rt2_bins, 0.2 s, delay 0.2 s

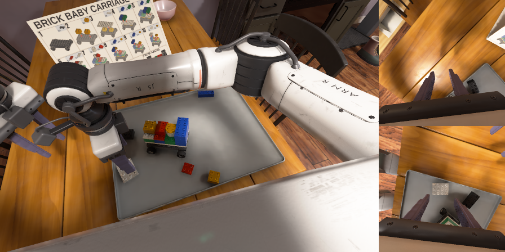R 369 109 839, 0 -1 -100, 98 22 0, 76. L 438 295 866, 0 0 -100, 85 -53 0, 44. Base. Head -14 57. Camera 138 -17 1289, 53 -13 -84, -24 -97 0

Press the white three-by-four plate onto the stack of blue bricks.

0 125 131 123 127 128 134 103 128 128 128 128 128 128 167 128 128 128 128 128
